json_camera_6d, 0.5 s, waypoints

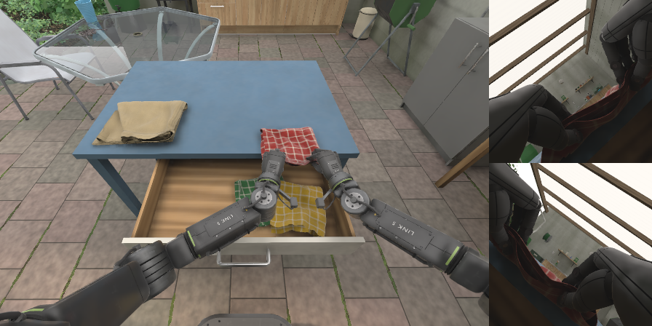R 215 -15 692, -24 -17 96, -19 -96 -22, 0, tips 13 30 106, 21 40 105, 2 42 106, -11 39 103, -23 40 92. L 114 -15 693, 21 -18 96, -17 96 21, 0, tips 12 -31 105, 16 -44 106, 2 -42 106, -11 -39 102, -23 -40 92. Base. Head 0 50. Camera 1337, 0 -64 -77
{"right": {"position": [0.215, -0.015, 0.692], "rotation": [-0.953, 0.234, -0.194, -0.191, -0.957, -0.218], "gripper": 0.000, "thumb": [0.013, 0.030, 0.106], "index": [0.021, 0.040, 0.105], "middle": [0.002, 0.042, 0.106], "ring": [-0.011, 0.039, 0.103], "little": [-0.023, 0.040, 0.092]}, "left": {"position": [0.114, -0.015, 0.693], "rotation": [0.962, 0.210, -0.173, -0.172, 0.962, 0.213], "gripper": 0.000, "thumb": [0.012, -0.031, 0.105], "index": [0.016, -0.044, 0.106], "middle": [0.002, -0.042, 0.106], "ring": [-0.011, -0.039, 0.102], "little": [-0.023, -0.040, 0.092]}, "base": [0.000, 0.000, 0.000], "head": [0.000, 0.871]}

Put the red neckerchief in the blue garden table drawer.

{"right": {"position": [0.222, 0.033, 0.633], "rotation": [-0.937, 0.268, -0.225, -0.251, -0.963, -0.099], "gripper": 0.000, "thumb": [0.015, 0.057, 0.094], "index": [0.016, 0.029, 0.100], "middle": [0.004, 0.035, 0.103], "ring": [-0.011, 0.039, 0.102], "little": [-0.023, 0.040, 0.092]}, "left": {"position": [0.120, 0.032, 0.636], "rotation": [0.938, 0.267, -0.221, -0.250, 0.963, 0.101], "gripper": 0.000, "thumb": [0.015, -0.056, 0.094], "index": [0.016, -0.028, 0.099], "middle": [0.004, -0.035, 0.102], "ring": [-0.010, -0.039, 0.102], "little": [-0.023, -0.040, 0.092]}, "base": [0.000, 0.000, 0.000], "head": [-0.003, 0.871]}
